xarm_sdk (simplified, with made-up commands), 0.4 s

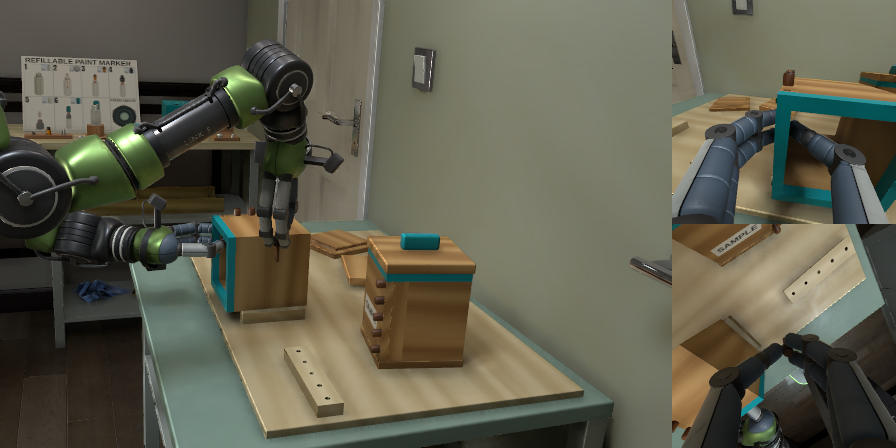R 621 -108 982, -8 -11 -99, -58 -80 13, 3, tips 0 -10 146, 12 9 147, -12 12 147. L 590 95 912, 100 8 0, 8 -100 -1, 5, tips 0 11 143, 12 -11 145, -12 -11 145. Base. Camera 312 -1055 1296, 37 89 -28, 93 -37 6
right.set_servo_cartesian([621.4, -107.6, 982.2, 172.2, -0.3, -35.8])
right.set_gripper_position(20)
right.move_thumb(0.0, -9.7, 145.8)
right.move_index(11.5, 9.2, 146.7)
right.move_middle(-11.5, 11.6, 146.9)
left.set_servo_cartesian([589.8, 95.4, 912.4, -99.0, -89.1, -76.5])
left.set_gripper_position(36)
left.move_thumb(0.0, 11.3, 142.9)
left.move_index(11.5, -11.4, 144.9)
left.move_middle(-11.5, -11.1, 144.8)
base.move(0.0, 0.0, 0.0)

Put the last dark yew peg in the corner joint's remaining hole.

right.set_servo_cartesian([605.8, -19.1, 1017.9, 172.4, 0.0, -29.9])
right.set_gripper_position(4)
right.move_thumb(0.0, -8.2, 144.9)
right.move_index(11.5, 8.2, 146.1)
right.move_middle(-11.5, 10.3, 146.2)
left.set_servo_cartesian([589.8, 95.4, 912.7, -99.2, -89.1, -76.3])
left.set_gripper_position(0)
left.move_thumb(0.0, -6.6, 134.1)
left.move_index(11.5, 7.3, 135.9)
left.move_middle(-11.5, 5.8, 136.5)
base.move(-0.1, 0.1, 0.0)
